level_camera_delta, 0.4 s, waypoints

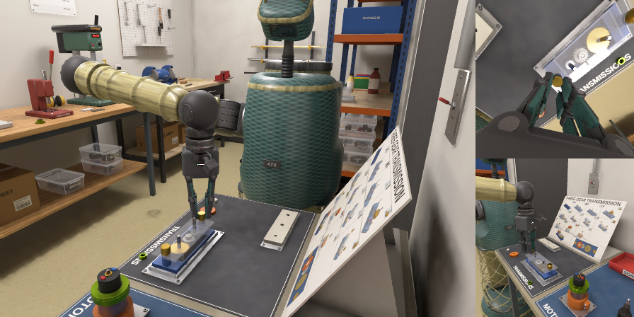R -83 359 689, -1 100 -2, -99 -1 -15, 18. Camera 429, 0 32 95, 100 -1 0

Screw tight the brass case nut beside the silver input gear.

R511502496500595498489
